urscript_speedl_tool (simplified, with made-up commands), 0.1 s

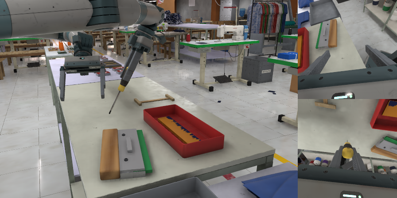R -97 234 996, -44 88 -17, 36 0 -93, 31. L -240 272 883, 11 64 -76, -99 0 -14, 128. Base. Camera 389, -1 31 95, 100 2 0

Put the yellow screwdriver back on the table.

right: speedl(in_tool([0.117, 0.001, 0.015, -0.02, 0.27, 0.01]), a=5)
right: rq_move(255)
left: speedl(in_tool([0.000, 0.000, 0.000, 0.00, 0.00, 0.00]), a=5)
left: rq_move(0)
set_base([0.000, 0.000, 0.00])
